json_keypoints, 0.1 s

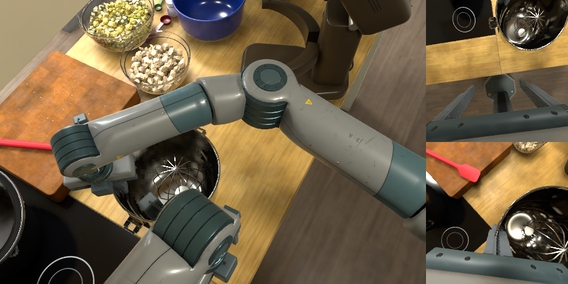R 732 -84 212, 9 -13 -99, -77 -64 2, 4. L 443 -8 337, 0 0 -100, 0 -100 0, 128. Camera 338 75 1019, 29 -39 -87, -86 -50 -6
{"right": {"points": [721.8, -68.3, 330.2, 741.2, -76.1, 211.4, 723.1, -91.2, 211.8]}, "left": {"points": [442.8, -8.4, 457.2, 442.6, -82.3, 337.2, 442.5, 65.7, 337.3]}}

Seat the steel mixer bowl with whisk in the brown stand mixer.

{"right": {"points": [723.4, -67.4, 345.4, 739.3, -78.4, 226.5, 724.0, -91.2, 227.3]}, "left": {"points": [442.7, -8.8, 457.1, 442.7, -82.7, 337.1, 442.6, 65.3, 337.2]}}
